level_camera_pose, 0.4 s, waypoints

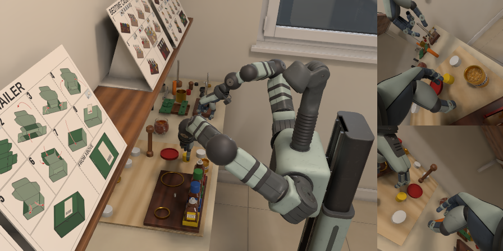R 116 796 1440, 0 100 -1, -96 0 26, 15, tips 13 20 104, 13 58 105, 5 37 62, -8 34 55. L 46 888 1295, -1 100 0, 5 0 -100, 51, tips 13 -8 105, 20 -72 105, 5 -71 105, -9 -34 55. Base. Camera 977, 3 51 86, 100 -6 0
R529699610500600499404500526015t500500500i500500500m500500500r500500500 L512722574499600500505500400051t500500500i500500500m500500500r500500500 B500500500

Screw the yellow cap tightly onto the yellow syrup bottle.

L511730590499600501513501401052
